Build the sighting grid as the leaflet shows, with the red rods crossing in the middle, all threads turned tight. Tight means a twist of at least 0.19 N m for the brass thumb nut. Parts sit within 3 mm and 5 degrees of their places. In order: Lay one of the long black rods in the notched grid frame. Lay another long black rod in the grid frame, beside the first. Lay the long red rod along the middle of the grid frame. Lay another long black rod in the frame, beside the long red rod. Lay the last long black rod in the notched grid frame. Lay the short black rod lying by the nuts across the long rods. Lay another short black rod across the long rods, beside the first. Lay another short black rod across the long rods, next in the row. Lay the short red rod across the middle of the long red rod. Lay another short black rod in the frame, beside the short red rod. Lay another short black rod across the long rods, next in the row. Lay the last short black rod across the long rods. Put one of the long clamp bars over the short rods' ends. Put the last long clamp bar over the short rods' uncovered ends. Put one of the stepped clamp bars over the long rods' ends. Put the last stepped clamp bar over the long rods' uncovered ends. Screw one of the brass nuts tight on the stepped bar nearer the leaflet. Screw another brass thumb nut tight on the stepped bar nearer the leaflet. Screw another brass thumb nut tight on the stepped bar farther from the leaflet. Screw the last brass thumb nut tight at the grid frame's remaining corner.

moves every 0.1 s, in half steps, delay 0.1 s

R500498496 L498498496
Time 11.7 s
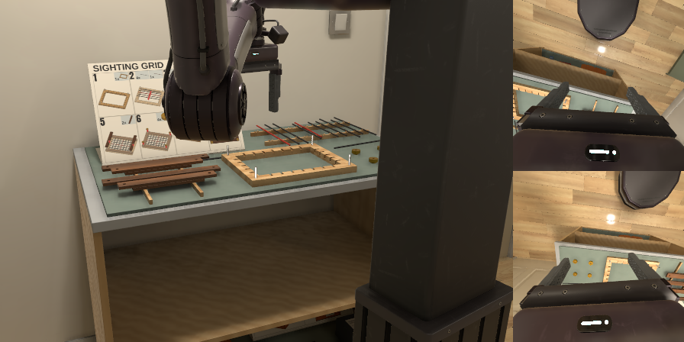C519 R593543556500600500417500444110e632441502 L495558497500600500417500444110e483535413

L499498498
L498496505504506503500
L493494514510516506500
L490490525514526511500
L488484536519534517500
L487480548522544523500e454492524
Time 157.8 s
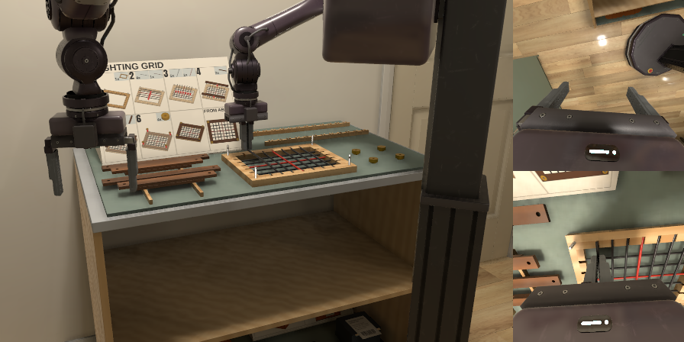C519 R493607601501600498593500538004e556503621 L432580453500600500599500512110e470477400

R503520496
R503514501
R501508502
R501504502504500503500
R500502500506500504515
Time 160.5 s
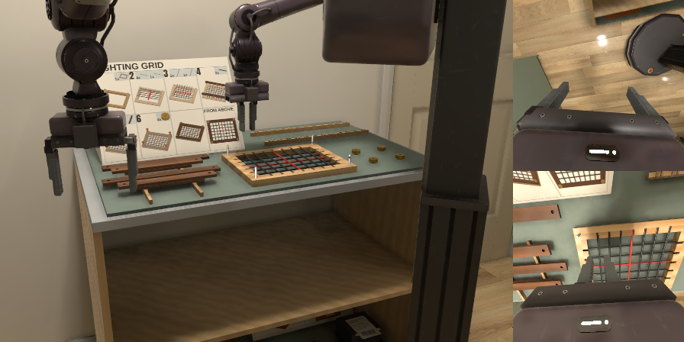C519 R493592600500600500593500538019e558498622 L432580453500600500599500512110e470477399

B507532529
B507533529
B505524521
hold
hold
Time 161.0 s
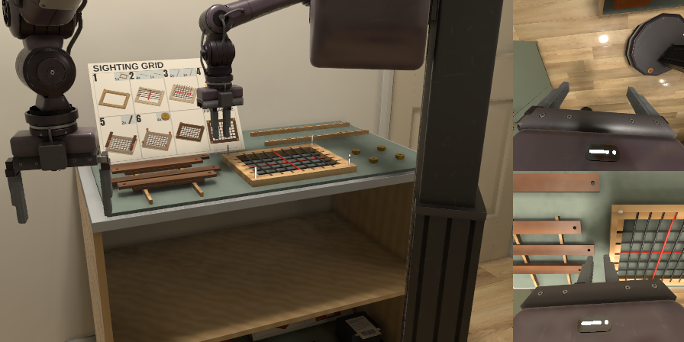C519 R474592579500600501589499546019e539498609 L427582427501600501598499521110e471477379

hold
hold
hold
hold
hold
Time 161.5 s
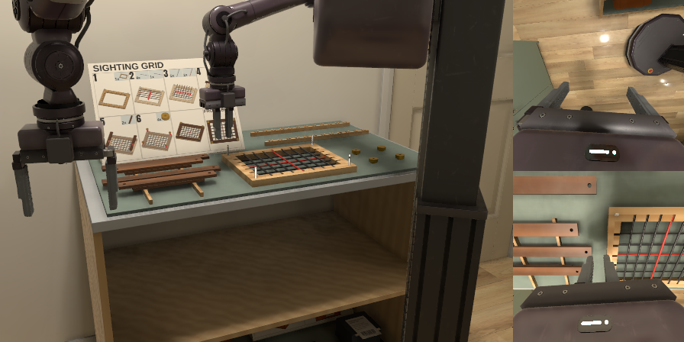C519 R477593583500600499589501546019e540498609 L429580431500600499598500521110e471477380

hold
hold
hold
R495500504500508500500
R486500507500518500500
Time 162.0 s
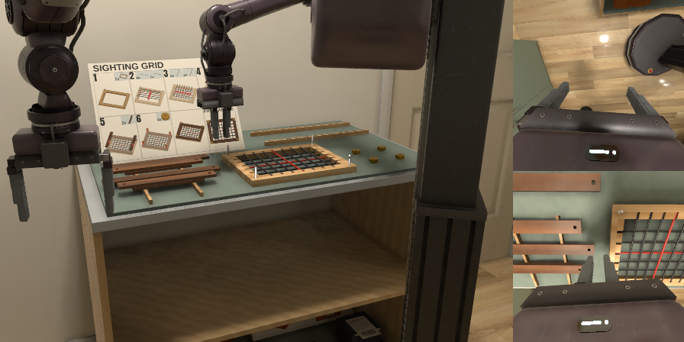C519 R476592581500600500589500546019e540498609 L429580430500600500598500521110e471477379

R474502510500534500500
R462506518500550500517
R447508527500568500500
R437508536501582502500
R430508539501592502500
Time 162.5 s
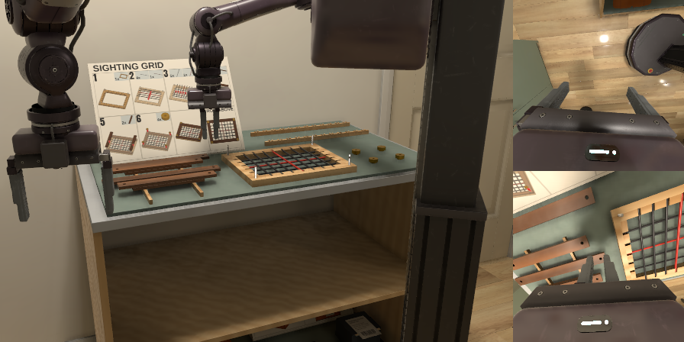C519 R467594586500600500600500508019e533500607 L429581430500600500598500521110e471477379

R427510541500596500500
R424510540500596500500
R427512539501594502500
R437518534501584502500
R449528528501570502500
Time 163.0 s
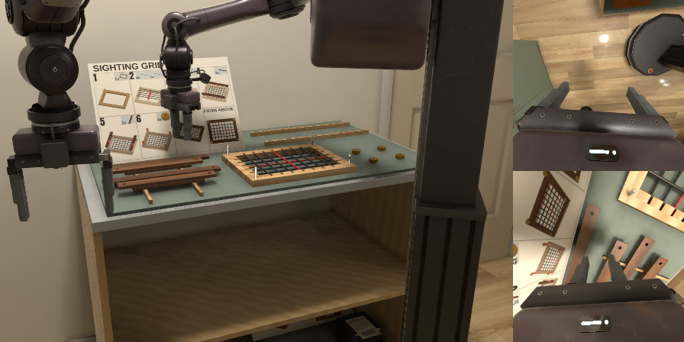C519 R446597597500600500569500428036e517505597 L429581430500600500598500521110e471477379

R469544519503544501500
R487554510503520501500
R497544504501508502500
R503528501
R504514500
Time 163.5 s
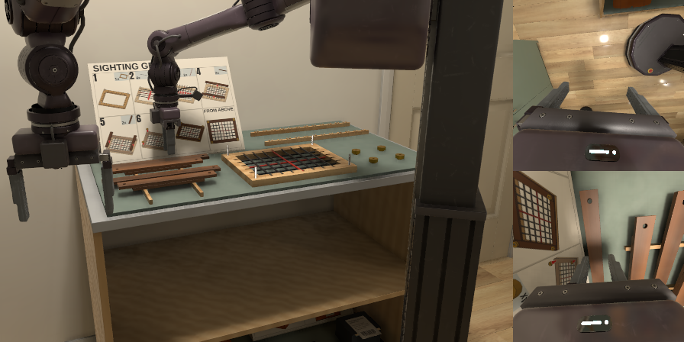C519 R438609601500600500538500407036e505511584 L429581430500600500598500521110e471477379

R506506499
hold
hold
hold
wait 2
R507496497
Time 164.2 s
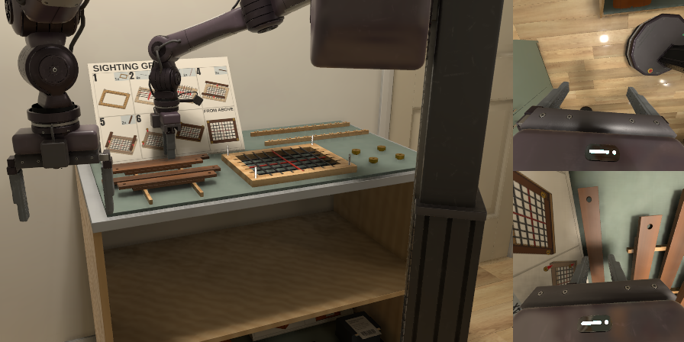C519 R438611601499600500538501407036e504512583 L429581430500600500598500521110e471477379

R506496495
hold
R505498497
hold
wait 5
R506502504
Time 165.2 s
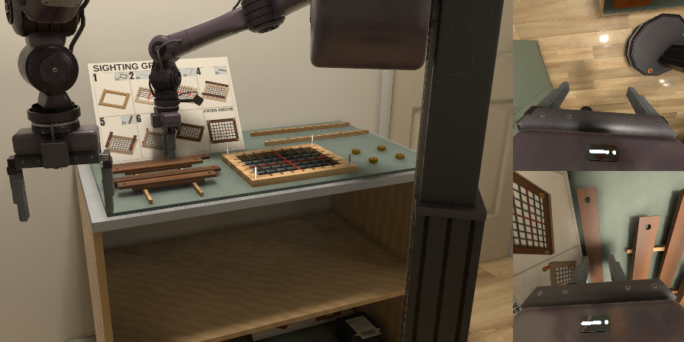C519 R438611601499600500538501407036e505512584 L429581430500600500598500521110e471477379

R509506509
R511508508499500498500
R509506505
R504502500
hold
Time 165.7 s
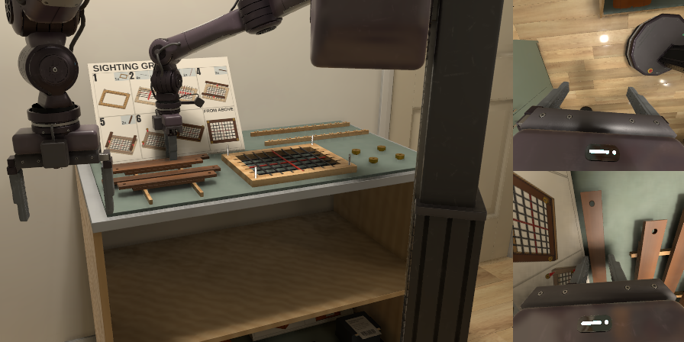C519 R439613603500600500538500407036e503513581 L429581430500600500598500521110e471477379

hold
hold
R506502499
R508504498
R507506497
R508508498
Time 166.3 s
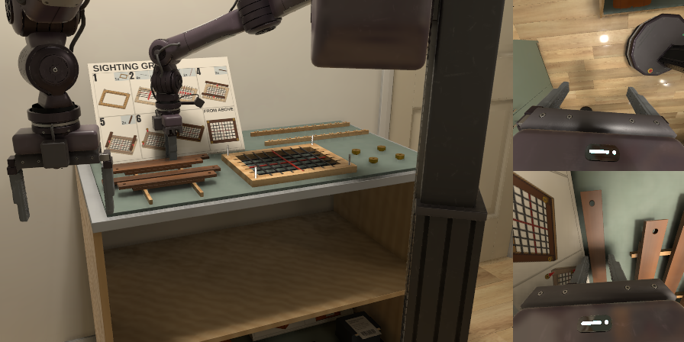C519 R439613603500600500538500407036e502513580 L429581429500600500598500521110e471477379

R507508497
R509508496
R509510496
R507504497
hold
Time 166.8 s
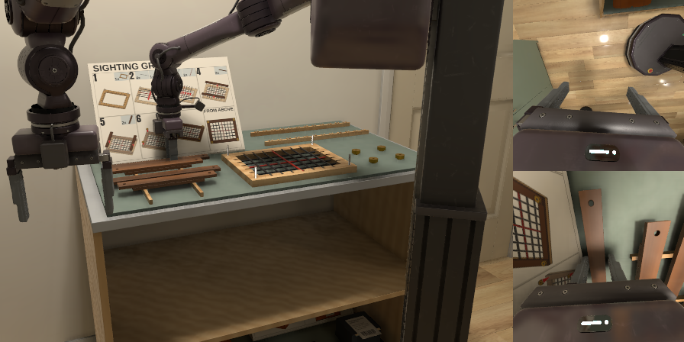C519 R439616602500600500538500407036e502514579 L429581430500600500598500521110e471477379

R507496497 L504498498
hold
R505496497500500500464
hold
hold
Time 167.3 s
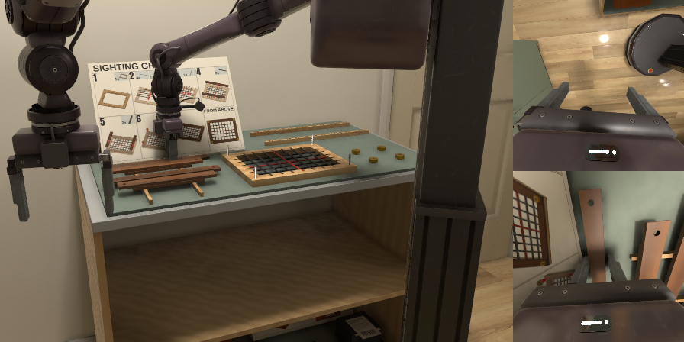C519 R439616602500600500538500407036e502514579 L429581429500600500598500521110e471477379

hold
hold
hold
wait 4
R508496498
hold
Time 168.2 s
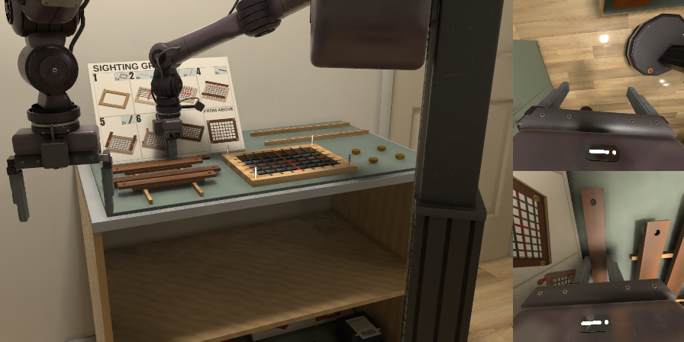C519 R439616602500600500538500407029e502514579 L429581429500600500598500521110e471477379

hold
R507496497
hold
hold
R505484497
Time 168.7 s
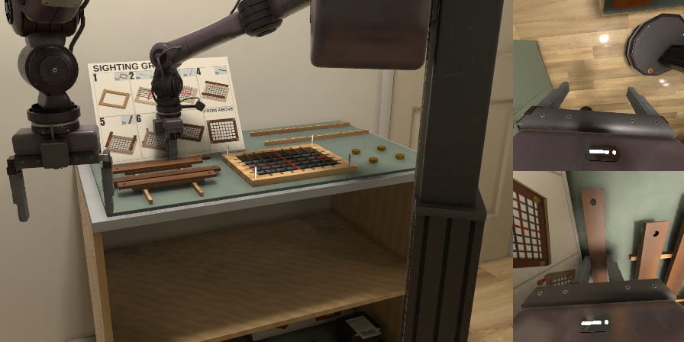C519 R440615602500600500538500407029e503514580 L429581430500600500598500521110e471477379

R505468497
R505444497
R509426500
R520422504e527462543
R535434508
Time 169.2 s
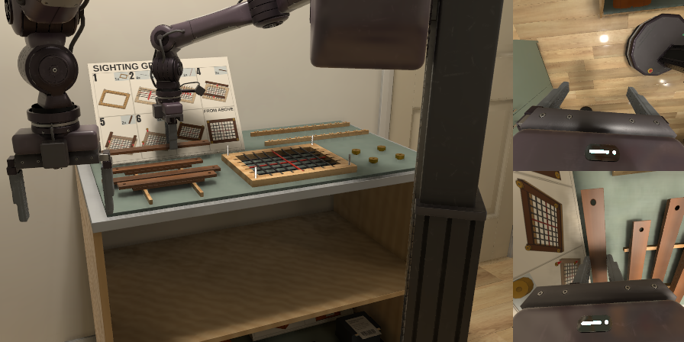C519 R440602602500600500538500407029e508510588 L429581430500600500598500521110e471477379

R559460518
R582482530
R598496535
R601498536
R603500536
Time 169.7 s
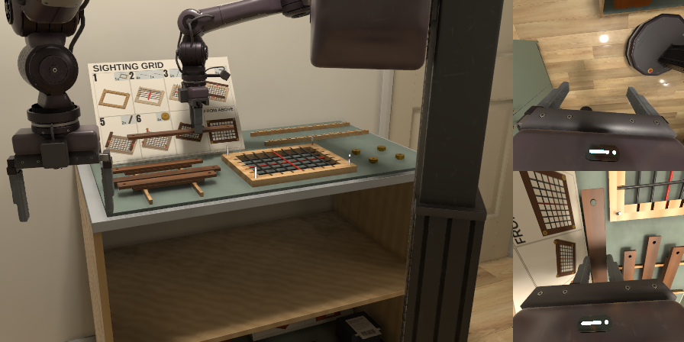C519 R460595609500600500538500407029e527504603 L429581430500600500598500521110e471477379

R603498536
R601498536
R601498536
R601500536
R601500536
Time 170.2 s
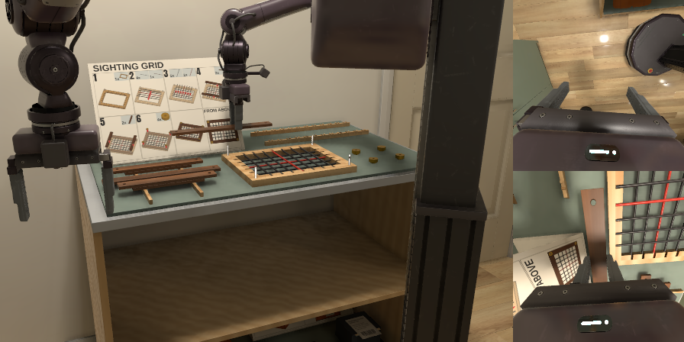C519 R487595620500600500538500407029e553499611 L429581430500600500598500521110e471477379

R601498536
R599498533
R586502528
R568506523
R542514514
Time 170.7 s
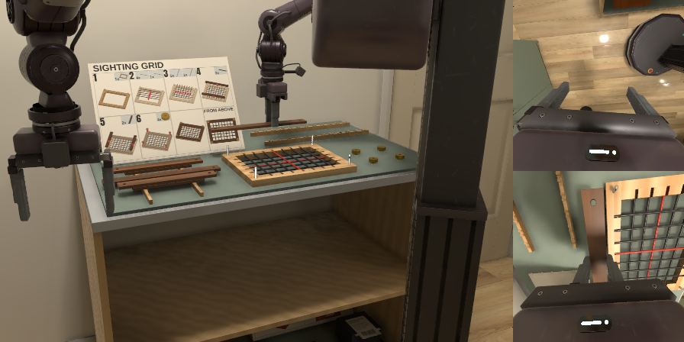C519 R513596629500600500538500407029e573489611 L429580430500600500598500521110e471477379

R518518505
R504512500
R502504499
hold
hold
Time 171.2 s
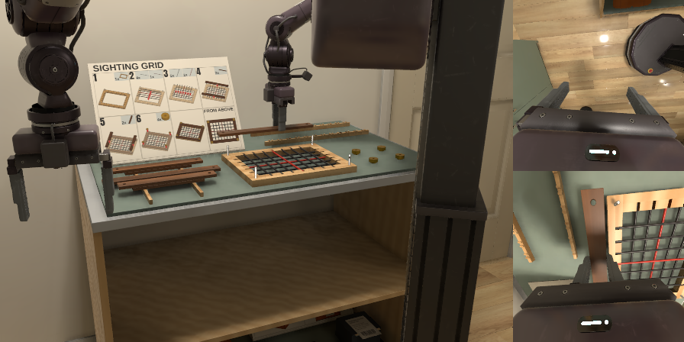C519 R516599631500600500538500407029e574488610 L429581430500600500598500521110e471477379

hold
hold
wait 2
R499500498
R495500498
hold
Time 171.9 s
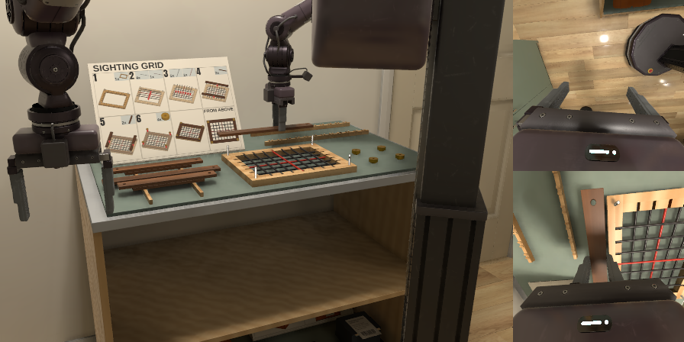C519 R516599631500600500538500407029e574488610 L429580430500600500598500521110e471477379

hold
hold
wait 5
R506500489
R511502477501498502500
R519504465
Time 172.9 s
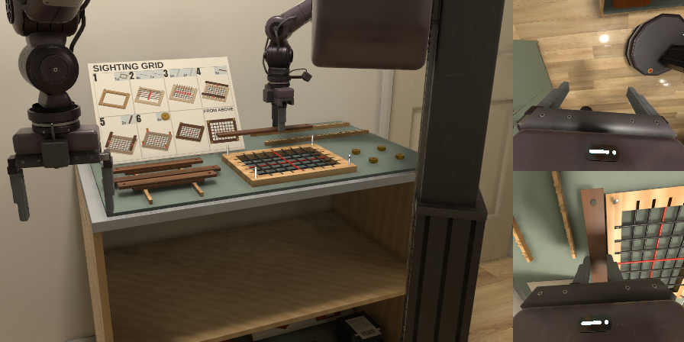C519 R516600629500600500538500407029e574488610 L429581430500600500598500521110e471477379

R522506457
R516508464
R510508480
R504508489
R502506495
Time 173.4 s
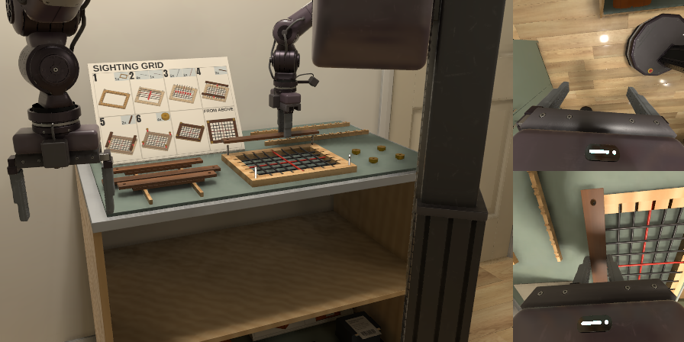C519 R520602621500600500539501408029e577486610 L429580430500600500598500521110e471477379

R502506499
R502508499
R503510496
R501514497
R502522499
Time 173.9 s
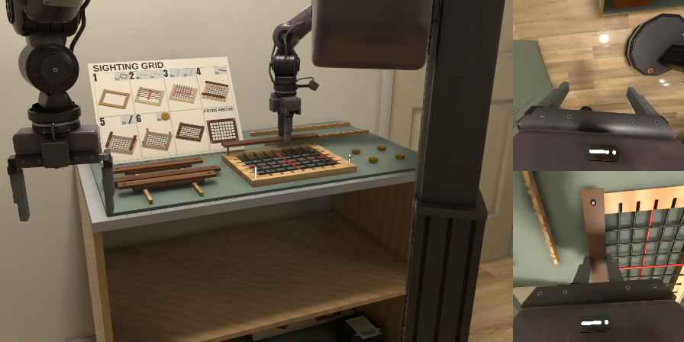C519 R520605621500600500539500408029e576487610 L429580430500600500598500521110e471477379

R502528499
R502524499
R502514499
R501504497
hold
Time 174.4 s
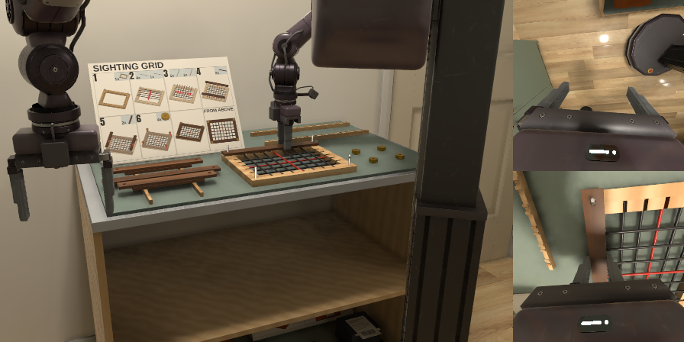C519 R520611621500600500539500408029e574490610 L429581430500600500598500521110e471477379

hold
R502498499
hold
hold
R501498497500498500515
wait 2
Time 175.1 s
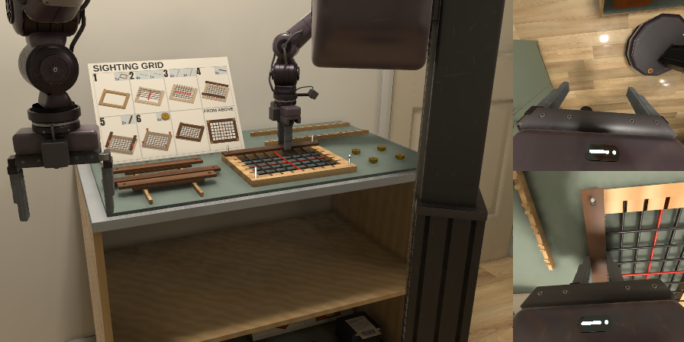C519 R520611621500600500539500408029e573490610 L429580430500600500598500521110e471477379

hold
hold
hold
R502492499
R502480499
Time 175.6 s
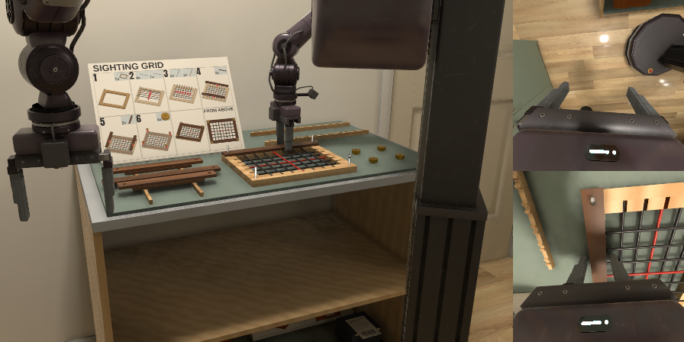C519 R520611621500600500539500408044e573490610 L429581430500600500598500521110e471477379

R501458497
R497434495
R482432484
R462452467
R440474453
